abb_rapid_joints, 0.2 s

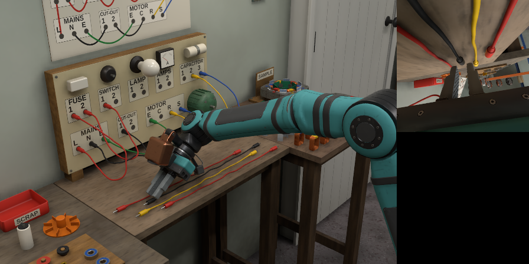R joints 24 20 92 55 77 -109, 842 -155 29, 33 73 -60, -92 40 -2, 16. Base. Camera 294 852 723, 34 -84 -41, -93 -37 -3
MoveAbsJ [24.2,20.1,92.1,55.3,76.5,-109.3], vmax, fine, tool0;
g_MoveTo 16.2;
Set_base [0.0,0.0,0.0];

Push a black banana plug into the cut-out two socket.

MoveAbsJ [24.0,20.7,92.3,54.9,76.6,-109.5], vmax, fine, tool0;
Set_base [0.1,-0.1,0.0];
